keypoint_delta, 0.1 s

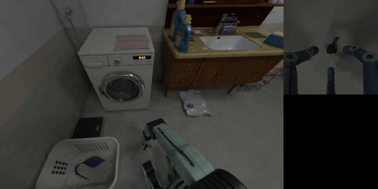R 60 1192 330, 3 100 -8, -64 8 76, 62, tips 0 -39 147, 34 19 147, -33 20 147. Base. Camera 1258, 0 76 65, 100 0 0

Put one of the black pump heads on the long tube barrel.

R501518496488503508504497509t500500500i501500500m500500500 B500500500
